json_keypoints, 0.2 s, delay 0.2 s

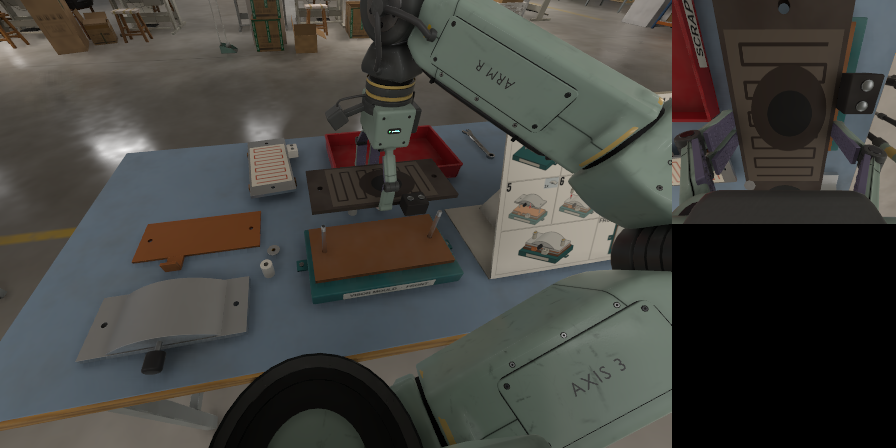R 576 -145 994, -1 1 -100, -100 1 1, 110. Base. Head -10 48. Camera 234 -14 1285, 66 -12 -74, -17 -98 0
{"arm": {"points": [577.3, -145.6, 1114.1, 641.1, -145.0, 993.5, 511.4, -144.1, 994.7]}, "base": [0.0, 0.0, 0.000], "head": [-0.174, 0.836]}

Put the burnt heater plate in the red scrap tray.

{"arm": {"points": [680.2, -164.6, 1115.0, 739.0, -164.6, 994.9, 621.1, -163.6, 995.1]}, "base": [0.0, 0.1, 0.000]}
